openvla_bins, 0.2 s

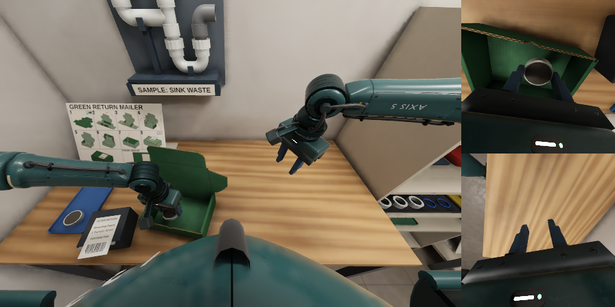R 160 30 439, -4 64 77, -56 -65 51, 40. L -206 195 528, 1 67 74, -98 -15 14, 55. Base. Head 0 45. Camera 584, 0 -71 -71

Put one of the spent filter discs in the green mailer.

128 128 128 128 128 128 92 129 143 144 129 126 127 116 128 128 128 128 128
